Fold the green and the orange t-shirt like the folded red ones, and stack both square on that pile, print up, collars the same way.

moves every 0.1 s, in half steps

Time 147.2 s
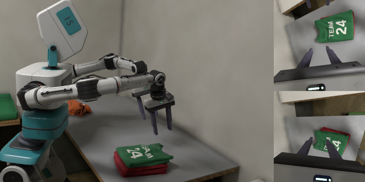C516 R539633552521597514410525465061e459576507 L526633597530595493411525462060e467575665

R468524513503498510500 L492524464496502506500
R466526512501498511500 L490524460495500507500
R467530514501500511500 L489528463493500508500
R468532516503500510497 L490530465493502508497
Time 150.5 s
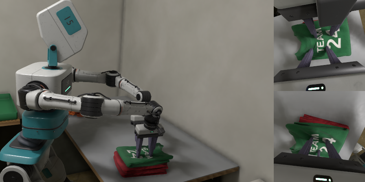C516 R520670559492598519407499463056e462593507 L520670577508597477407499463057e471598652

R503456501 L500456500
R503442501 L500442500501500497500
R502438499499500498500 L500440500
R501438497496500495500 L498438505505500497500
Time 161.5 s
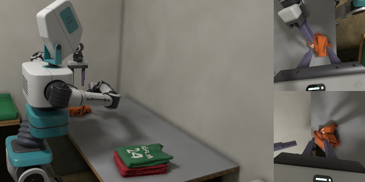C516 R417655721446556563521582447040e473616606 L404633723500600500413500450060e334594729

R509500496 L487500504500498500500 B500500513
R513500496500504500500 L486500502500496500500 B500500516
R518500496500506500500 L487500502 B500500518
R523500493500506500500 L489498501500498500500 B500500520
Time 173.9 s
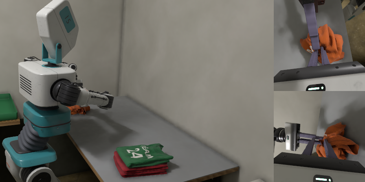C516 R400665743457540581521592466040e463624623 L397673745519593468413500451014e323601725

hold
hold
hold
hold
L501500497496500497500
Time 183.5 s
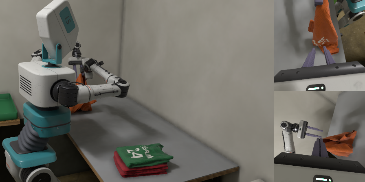C516 R414609724469541585530590468002e484600613 L402632755521591463413500450037e336590728

R509438487506502499500 L503494501495500498500
R510438484504502500500 L503492501496500497500
R510436484504502500500 L502492499496500495500
R511434486506502499500 L502494499494500496504
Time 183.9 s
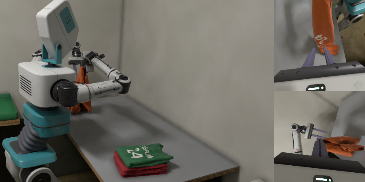C516 R416597721470538587529591470002e486594611 L402630755523589461413500450037e337590729

R513434485505502497500 L502494499494500496500
R514434482505500497500 L504494498494500496506
R514432482505502497500 L502494499492500497500
R516430481505504497500 L504492498491500495500
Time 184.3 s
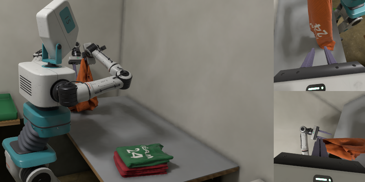C516 R419580717472535589531592474002e487587608 L403629755526586455413500450043e339590729

R516428481507504497500 L505492497491500495500
R517428481507504497500 L505492496491500495503
R519428480507504497500 L505492496490500494500
R521428479507504497500 L505492496490500494500
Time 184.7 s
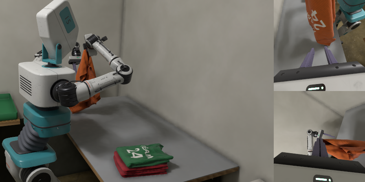C516 R423565713475531592532592477002e487579605 L404627754529581449413500450046e341590729

R520430477506504495500 L506492495491500495500
R521432474506504495500 L506492495491500495503
R521436474505502497500e503466474 L505494493491500495500
R523440474505504497500e503470474 L505494493491500495500
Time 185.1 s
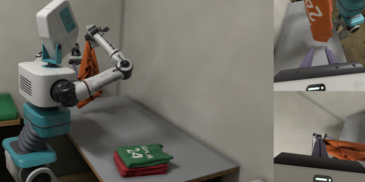C516 R427550707479528594534592480002e488571600 L405625753532576444413500450049e343591730

R524446471507504497500 L505494493491500495500
R525452468507504497500 L505494493490500494503e501494497
R525460468505502496500 L505496491490500494500e500490500
R524464466502504495500 L505494491488500494500e504496498
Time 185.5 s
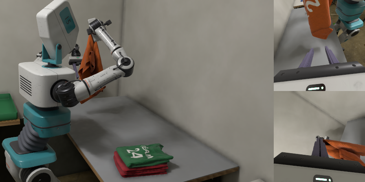C516 R432540701482524595536592483002e489567595 L406624752535571439413500450052e344590730

R527468463502504495500 L506496488488500493500e504500503
R528472460502504495500 L507496488488500493504e504502503
R530474457 L507496488488500493500e499502498
R529476455501504497500 L508496485488500493500
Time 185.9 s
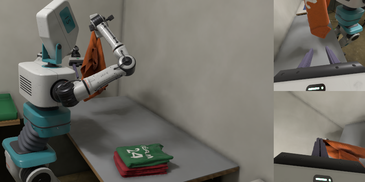C516 R439533692485524596539591483002e491565588 L408623749539563432413500451056e345590730

R531478454502504495500 L508494485488500493500
R529480455502504495500 L508496485488500493503
R531482454502502495500 L508498485488500494500
R529486455500502496500 L508496485488500494500
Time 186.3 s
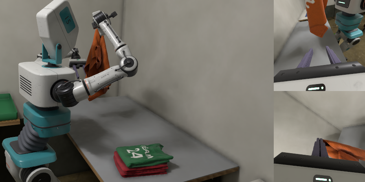C516 R446528682489523597542589484002e494565580 L410622745542554427413500451059e344592730

R530488457501502497500 L508496485488500494500
R526492461501502497500 L507498486490500494500
R517496476 L505498491
L501498497497500499503
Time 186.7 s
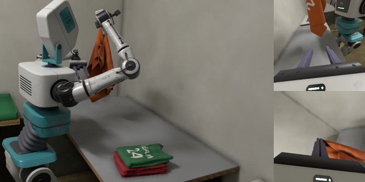C516 R451527674490523597543589483002e496566575 L411622743544547424413500451059e343594730

hold
hold
hold
hold
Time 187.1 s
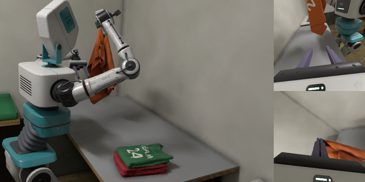C516 R451527674490523597543589483002e496566575 L411622743544547423413500451062e343594730

hold
hold
hold
hold
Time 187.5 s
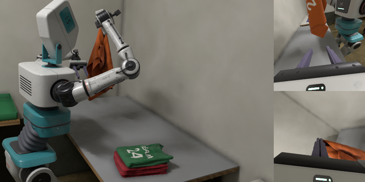C516 R451527674490523597543589483002e496566575 L411622743544547423413500451062e343594730

hold
hold
hold
hold
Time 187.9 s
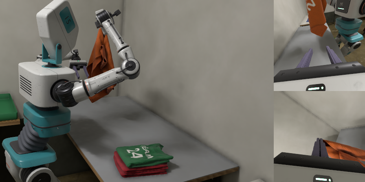C516 R451527674490523597543589483002e496566575 L411622743544547423413500451062e343594730

hold
hold
hold
hold
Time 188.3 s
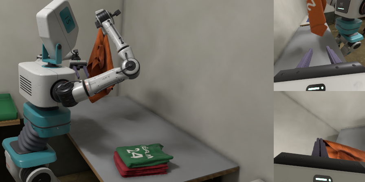C516 R451527674490523597543589483002e496566575 L411622743544547423413500451062e343594730

hold
hold
hold
hold
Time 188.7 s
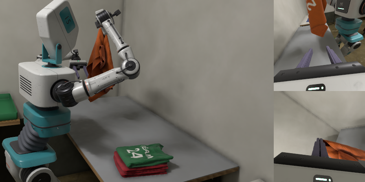C516 R451527674490523597543589483002e496566575 L411622743544547423413500451062e343594730

hold
hold
hold
hold
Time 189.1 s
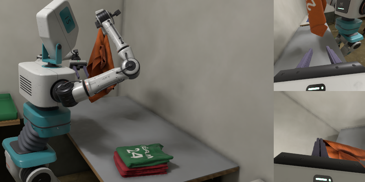C516 R451527674490523597543589483002e496566575 L411622743544547423413500451062e343594730

hold
hold
hold
hold
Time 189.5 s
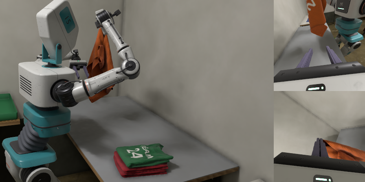C516 R451527674490523597543589483002e496566575 L411622743544547423413500451062e343594730

hold
hold
hold
hold
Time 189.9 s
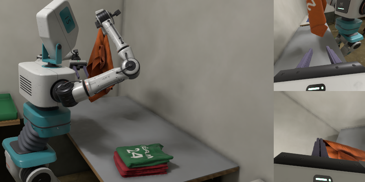C516 R451527674490523597543589483002e496566575 L411622743544547423413500451062e343594730

hold
hold
hold
hold
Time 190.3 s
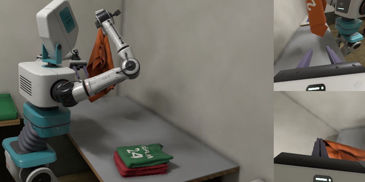C516 R451527674490523597543589483002e496566575 L411622743544547423413500451062e343594730

hold
hold
hold
hold
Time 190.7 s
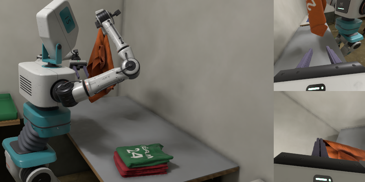C516 R451527674490523597543589483002e496566575 L411622743544547423413500451062e343594730

hold
hold
hold
hold
hold
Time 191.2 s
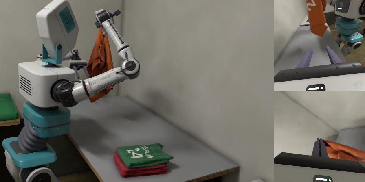C516 R451527674490523597543589483002e496566575 L411622743544547423413500451062e343594730

hold
hold
hold
R500500500500502500500
R503500496498504505500 L502500499
